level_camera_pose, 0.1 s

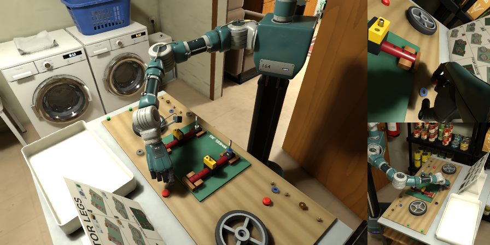R -92 672 516, 0 100 0, 37 0 -93, 25, tips 17 19 106, 16 75 108, 6 43 74, -10 40 66, -21 39 60. Base. Camera 703, -3 64 77, 100 5 0
R477668379500600500537500407025t500500500i500500500m500500500r500500500l500500500 B500500500

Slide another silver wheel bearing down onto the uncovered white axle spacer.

R477669379500600500537500407025i501500500l500500499
